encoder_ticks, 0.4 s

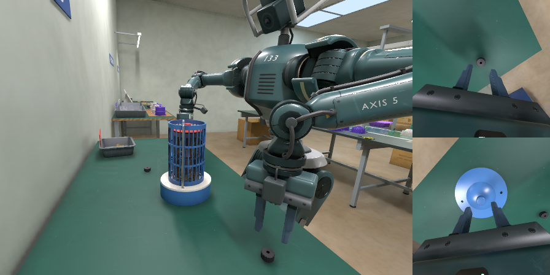R joints 91 72 -108 135 -102 77 -91, 309 -262 95, -1 1 -100, 42 91 0, 44. L joints 108 88 -130 126 78 -71 74, 312 370 70, 1 -1 -100, -57 82 -1, 40. Torso joints 403. Base. Camera 552 623 320, -35 -91 -24, -94 35 4
3080,2864,816,3579,889,2926,1008,44,3278,3050,572,3479,2931,1235,2894,40,403,0,0,2048

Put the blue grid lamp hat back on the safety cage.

3066,2860,810,3572,871,2913,1009,44,3277,3050,572,3478,2931,1236,2894,40,403,0,0,2048
